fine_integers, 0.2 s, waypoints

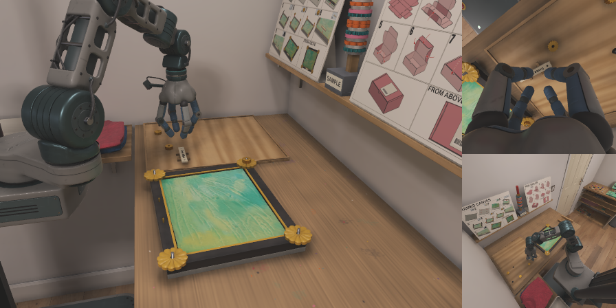R 435 205 95, 0 0 -100, 96 27 0, 37, tips 0 -28 158, 27 0 158, 0 27 158, -28 0 158. Base. Camera 341 -844 520, 21 87 -44, 97 -23 1
43535,20488,9479,19001,24991,0,3653,0,-2808,15778,2746,0,15761,0,2745,15769,-2769,0,15773,0,0,0

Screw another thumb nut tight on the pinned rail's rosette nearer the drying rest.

42230,22628,9471,14300,27958,5,3640,0,-2786,15770,2809,0,15755,0,2800,15719,-2808,0,15821,-54,0,-1
